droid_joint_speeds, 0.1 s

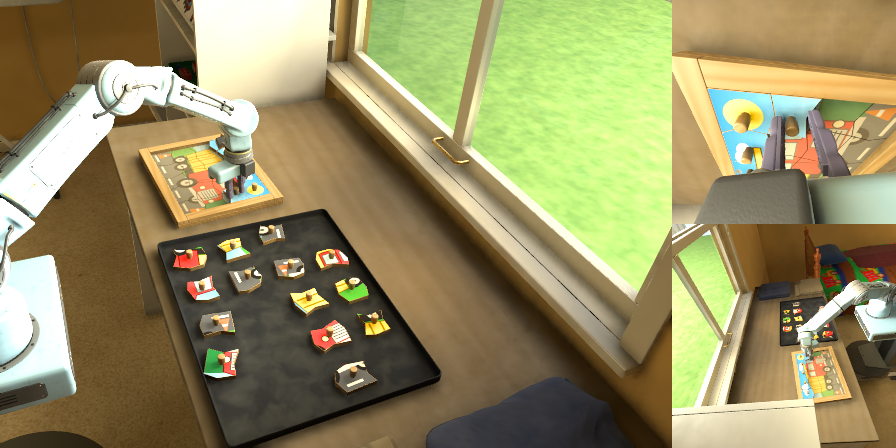R joints -41 61 -21 68 5 65 66, 621 326 800, 0 0 -100, -92 -39 0, 25. Torso joints 469. Base. Camera 254 -912 1689, 37 70 -61, 91 -41 7

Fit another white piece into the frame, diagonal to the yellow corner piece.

[0.01, -0.03, -0.01, -0.06, -0.05, 0.12, -0.03, 0.65, 0.000, 0.000, 0.000, 0.00]
